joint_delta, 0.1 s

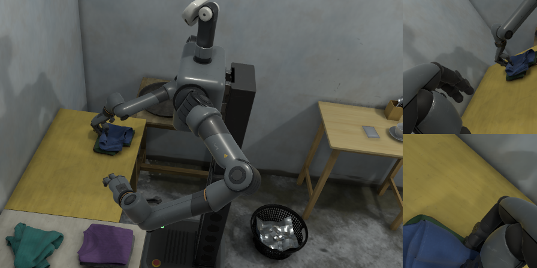R joints 3 30 -37 93 7 -57 43, 496 -210 51, -17 -1 -99, 99 -2 -17, 5, tips 10 28 124, 23 47 124, 6 51 127, -13 49 122. L joints -63 63 16 116 -36 49 67, 284 335 274, 24 -34 -91, -52 74 -42, 80, tips 17 2 123, 28 -95 125, 6 -95 125, -17 -95 121. Torso joints 833. Base. Camera 63 1248 1384, -3 -76 -65, -99 -6 12

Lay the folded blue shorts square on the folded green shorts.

R501501500495503510496495t509533488i499485493m500488494r501499499 L500500500500500500500499t500499500i500500500m500500500r500500500 B500500500
